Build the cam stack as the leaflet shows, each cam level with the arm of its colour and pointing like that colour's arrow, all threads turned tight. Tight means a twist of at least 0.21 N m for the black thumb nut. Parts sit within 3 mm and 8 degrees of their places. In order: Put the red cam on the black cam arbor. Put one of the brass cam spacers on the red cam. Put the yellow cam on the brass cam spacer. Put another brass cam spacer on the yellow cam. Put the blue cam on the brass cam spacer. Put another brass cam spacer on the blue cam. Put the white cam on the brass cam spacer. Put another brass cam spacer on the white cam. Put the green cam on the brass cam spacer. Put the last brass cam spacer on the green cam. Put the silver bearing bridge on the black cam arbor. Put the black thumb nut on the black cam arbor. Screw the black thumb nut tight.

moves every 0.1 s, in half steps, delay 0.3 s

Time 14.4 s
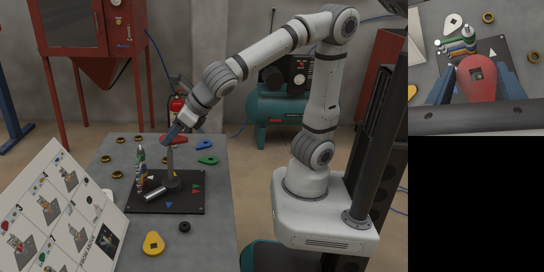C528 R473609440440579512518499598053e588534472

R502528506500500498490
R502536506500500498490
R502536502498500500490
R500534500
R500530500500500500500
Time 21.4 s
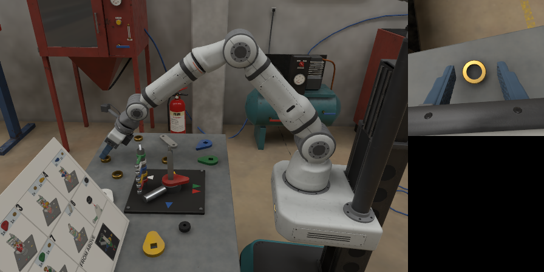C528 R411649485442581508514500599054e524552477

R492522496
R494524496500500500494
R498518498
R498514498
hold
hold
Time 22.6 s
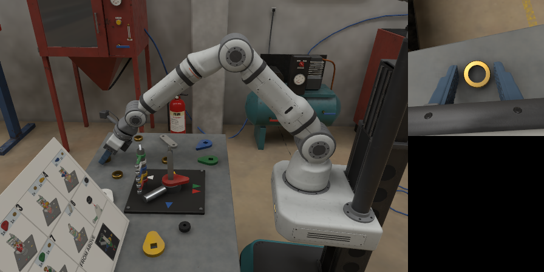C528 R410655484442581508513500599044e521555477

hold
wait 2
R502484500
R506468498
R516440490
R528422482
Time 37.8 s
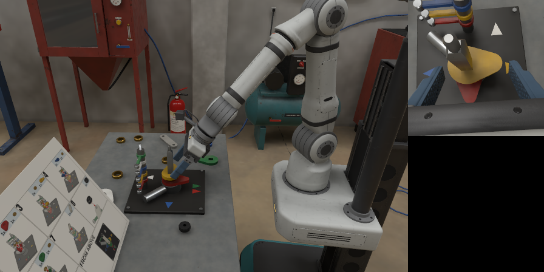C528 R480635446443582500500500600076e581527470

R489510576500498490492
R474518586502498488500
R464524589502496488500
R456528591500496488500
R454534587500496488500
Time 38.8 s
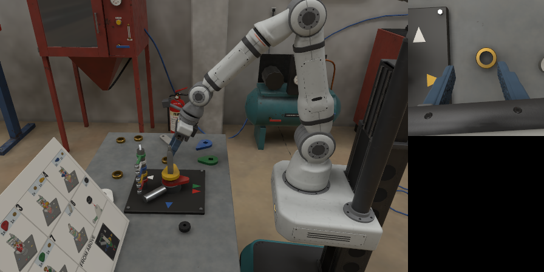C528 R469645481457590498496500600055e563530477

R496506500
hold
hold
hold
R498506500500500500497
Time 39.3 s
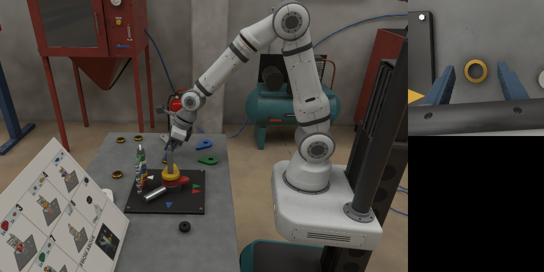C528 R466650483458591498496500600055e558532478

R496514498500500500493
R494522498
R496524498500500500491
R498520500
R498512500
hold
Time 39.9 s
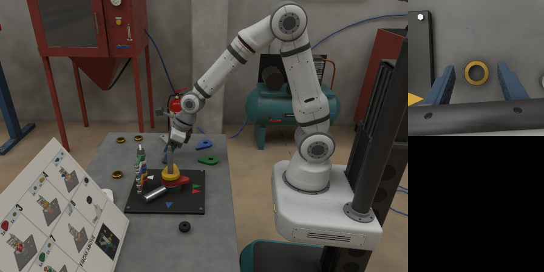C528 R465653483458591498496500600055e554533478

R500502500
hold
R500500500500500500485
hold
hold
hold
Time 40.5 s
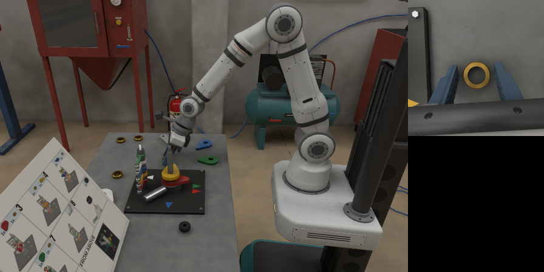C528 R465655483458591498496500600046e553534478

hold
R500500500500500500495
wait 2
R502484498
R502466492
R502434482
R505410468
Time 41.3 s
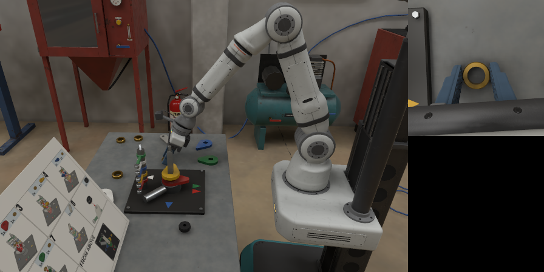C528 R465653483458591498496500600035e554534478

R507398452
R509400436
R509406426
R509408420
R514414414
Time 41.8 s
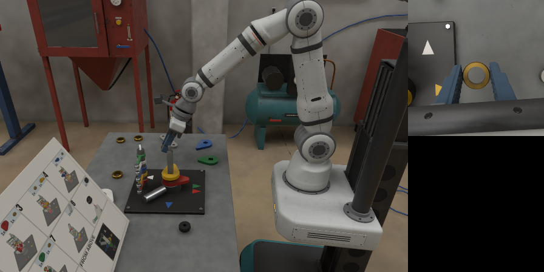C528 R466632472458591498496500600035e568529474

R516422410
R520436406
R522450408
R519470426
R515486450
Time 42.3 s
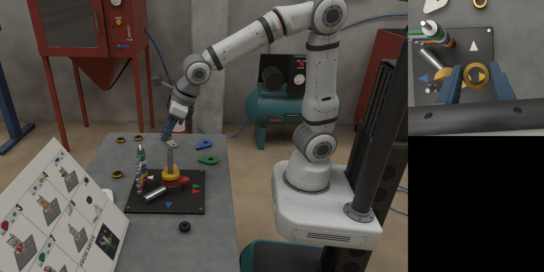C528 R471612450458591499496500600035e580527471

R508498476500500500500
hold
hold
hold
hold
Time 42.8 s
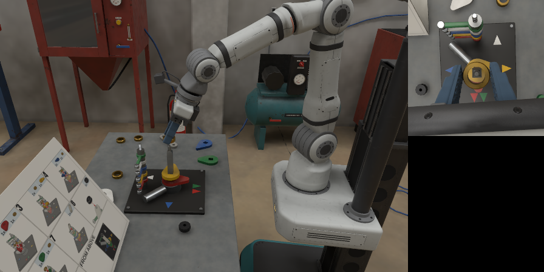C528 R473610441458591499496500600035e582527471

R500510500
R500522500500500500490
R500534500
R500536500
R500534500
R500530500
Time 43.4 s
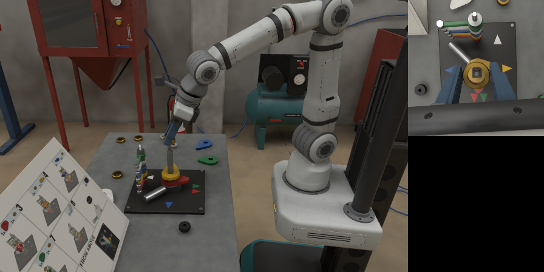C528 R473613441458591499496500600035e580527470

R500528500
R500534500
R500546500
R500558500
R500562500500498500500
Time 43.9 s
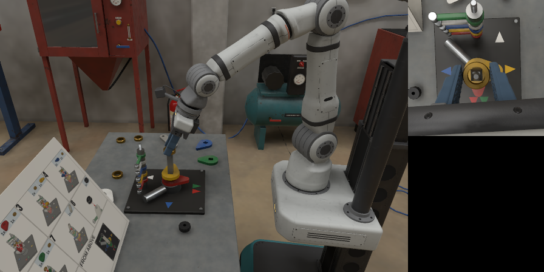C528 R473621441458591499496500600035e577528469

R500560500
R500544500
R500528500
R502512500
hold
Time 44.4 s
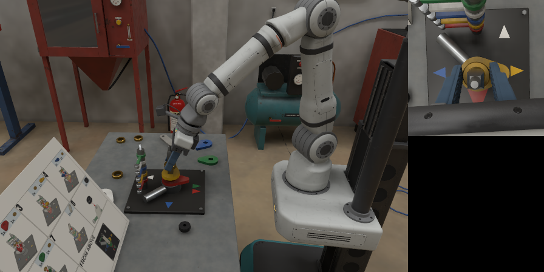C528 R473635441458591498495500600035e570529467

hold
hold
R500502500500500500512
hold
hold
hold
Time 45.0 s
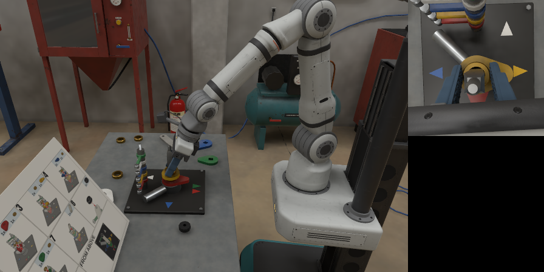C528 R473637441458591498495500600035e569529467

hold
hold
R510492500500502500500
R524484502500502500505
R544474515500506500500
R558470529500512500516
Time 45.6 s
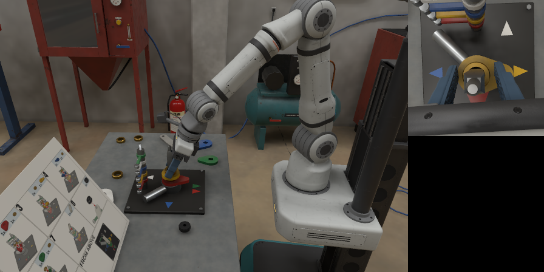C528 R474637441458591498496500600047e570529467

R555478549500518500500
R545492565500522498516
R531506579500524498500
R525512582500526498517
R524514590500528498500
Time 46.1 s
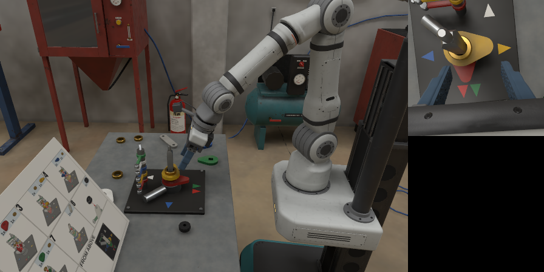C528 R485632450458591503507500600073e584527472

R524516598500530498513
R528518607500532498500
R528518611500532498504
R530518611500532498500
R530520611500534498500
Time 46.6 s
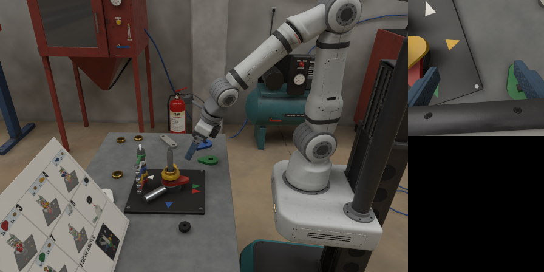C528 R492636473461591512531501595098e589526474

R530522611502532498500
R526526608502532498500
R518536596500526500500
R509546578500520500500
R499544552502512500500
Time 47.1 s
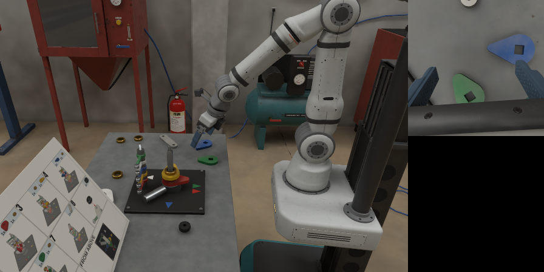C528 R499641500467592522556500583102e587526475

R494534528502506500500
R496518510
hold
hold
hold
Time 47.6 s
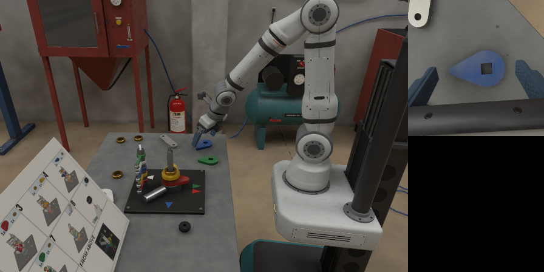C528 R499650512470592525564500577102e577528479

hold
R496506502
R494512502500500500493
R494520504
R496522502500500498492
R498518502
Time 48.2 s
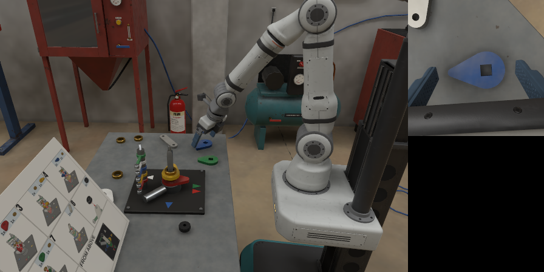C528 R498652513469592525564500577096e575528479

R498512500
hold
R500502500
hold
R500500500500500500488
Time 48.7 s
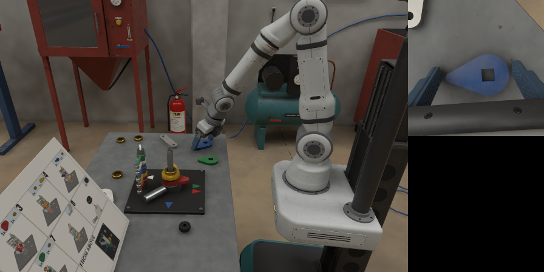C528 R498655513470592525564500577093e571529480

hold
hold
hold
hold
hold
hold
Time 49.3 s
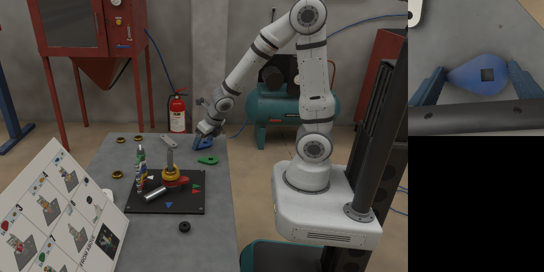C528 R498655513470592525564500577082e571529480

hold
R500486498
R498468494500498500500
R494440484500496502500
R491422470500492500500
R483414446500486500500
R473420426500480500500
R470430413500476500500
R468438409500474500500
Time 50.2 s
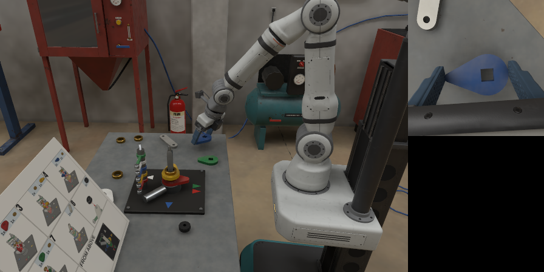C528 R496643509469592524561500579082e583527476

R468442405500474500500
R466442403500474500500
R466444401500472500500
R466446401498472500500
R466450399498472500500
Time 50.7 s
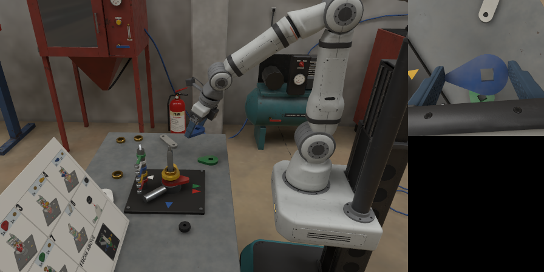C528 R489626487465592518543499590082e591526474

R466454399500474500500
R464462395500474500500
R464468395500474500500
R464478397498474500500
R468486405500476500500
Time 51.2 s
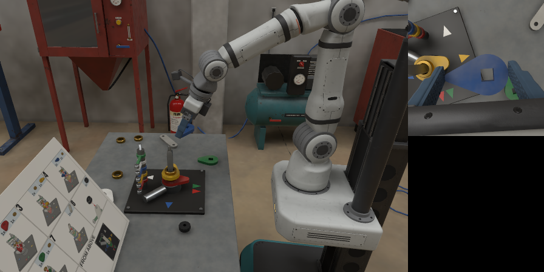C528 R481613462462592509521499598082e588526473

R475496426500482500500
R483500452500488500500
R492502478498494500500
hold
hold
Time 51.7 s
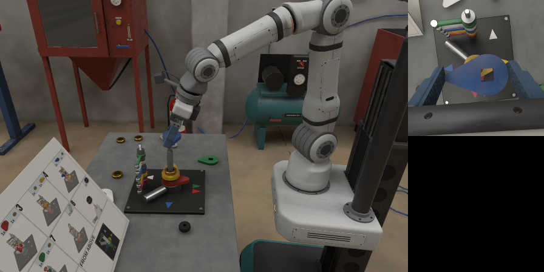C528 R473610439461592502502499600082e579527469

hold
R500512500
R500526500500500500490
R500536500500500500490
R502538500500500500490
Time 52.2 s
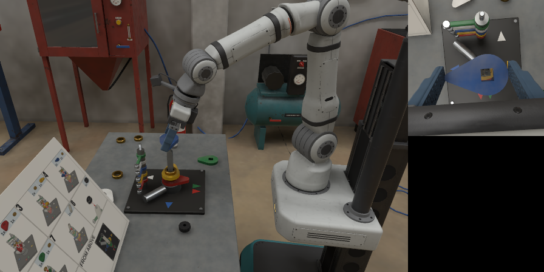C528 R473610438461592501501500600082e578527469

R502534500
R500530500
R500536500
R500546500
R500558500
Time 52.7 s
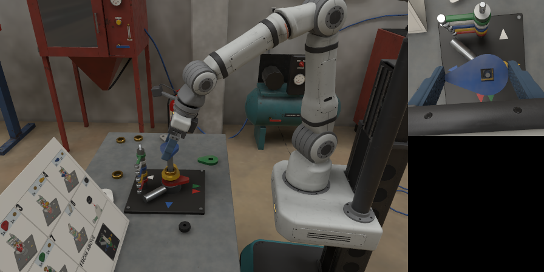C528 R473618438461592501501500600082e576528468

R500562500
R500552500
R500534500
R500514500
hold
